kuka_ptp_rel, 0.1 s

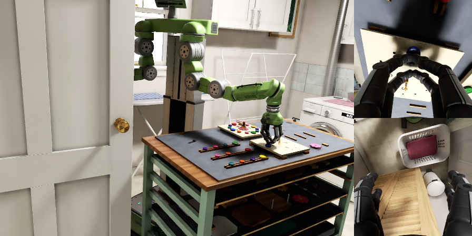R joints 20 -13 85 46 72 -162 -8, 476 -343 102, 0 0 -100, 49 87 0, 126, tips 18 -74 147, 18 74 147, -18 74 147, -18 -74 147. L joints 84 19 55 32 41 -132 45, 107 728 57, -12 4 -99, -12 -99 -3, 0, tips 18 3 144, 18 -7 145, -18 -5 146, -18 5 146. Torso joints 741. Base. Camera 1425 1238 522, -74 -62 -27, -65 76 6

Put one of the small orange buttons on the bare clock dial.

R: PTP_REL {A1 -0.07, A2 -0.06, A3 0.10, A4 -0.02, A5 -0.01, A6 -0.02, A7 0.07}
L: PTP_REL {A1 0.02, A2 0.08, A3 -0.19, A4 -0.02, A5 -0.11, A6 0.18, A7 -0.12}
